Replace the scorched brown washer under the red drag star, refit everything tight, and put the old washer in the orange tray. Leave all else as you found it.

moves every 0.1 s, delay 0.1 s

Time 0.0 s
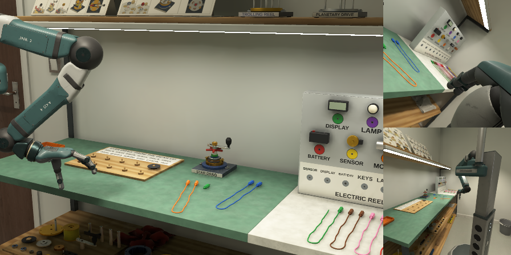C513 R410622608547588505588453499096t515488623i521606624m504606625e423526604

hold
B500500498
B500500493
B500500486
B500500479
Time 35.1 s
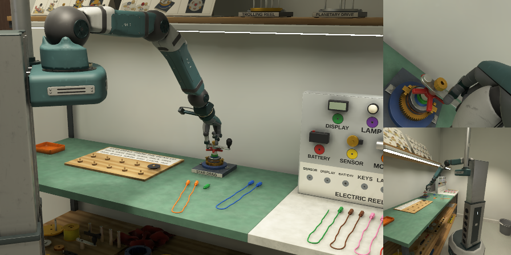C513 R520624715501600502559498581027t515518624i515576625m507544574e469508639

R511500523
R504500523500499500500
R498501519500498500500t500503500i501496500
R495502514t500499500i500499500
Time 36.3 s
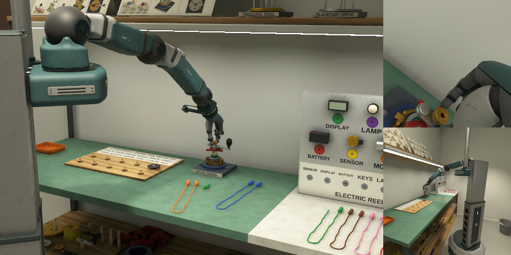C513 R522625727501600502557498582015t515525624i515567626m507544574e466526639

Ri500495500
Rt500504500i500494500
Rt500504500i500499500
Rt500504500
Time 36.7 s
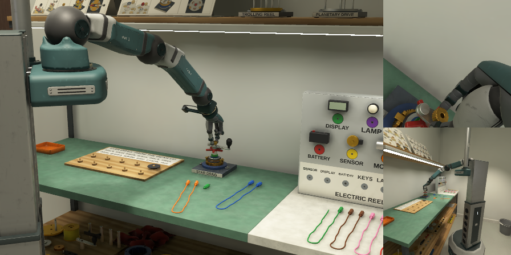C513 R522625727501600502557498582009t515529624i515562626m507544574e466526639

Rt500502499i501494498
Rt500505498i501489497m500500497
Rt501506498
R500499500m500500497
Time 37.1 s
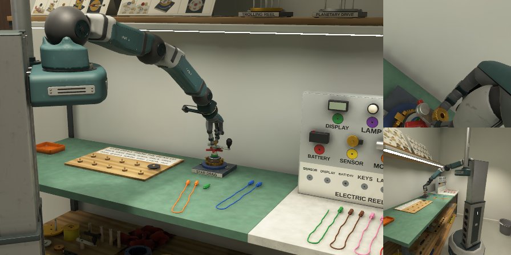C513 R522625728501600502557498582008t515530624i515561626m507544573e466526639

R499495499m500500497
R498491499m500500497
R495488498m500500497
R489488496500499500500t500507498m500500497
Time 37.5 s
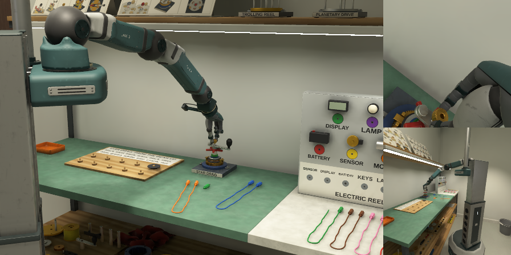C513 R521623727501600502557498582008t515529624i515560625m507544569e466523640

R477492493500497500500
R466499489500496500500m500500497
R459511487500496500500
R456524486499495501500m500500497
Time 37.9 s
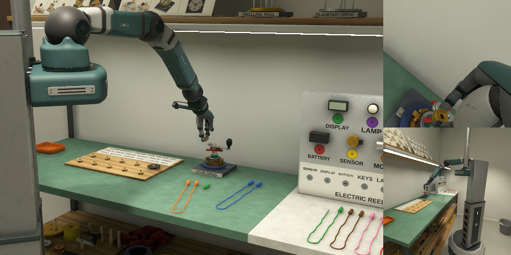C513 R510621724502600502553497585008t515529624i516560625m507544566e465508642

R458534487499495501500
R463539489500496500500
R473541492500497500500
R484539495500498500500
